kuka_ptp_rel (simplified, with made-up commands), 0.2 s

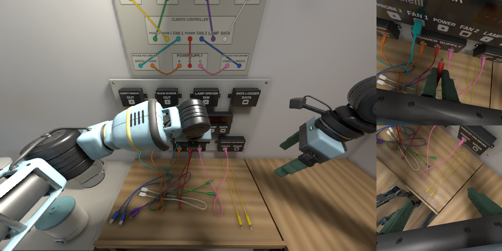R joints 106 68 -61 123 100 -90 3, 428 -271 305, 22 29 -93, 80 -60 0, 110. L joints 108 11 -78 95 56 -96 79, 551 -15 246, 52 -1 -86, -1 -100 1, 11. Torso joints 446. Base. Head 0 34. Camera 180 0 579, 83 0 -55, 0 -100 0

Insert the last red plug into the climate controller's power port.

L: PTP_REL {A1 0.07, A2 -0.22, A3 0.22, A4 -1.95, A5 -0.11, A6 0.77, A7 -1.57}
L: GRIP(5.1)
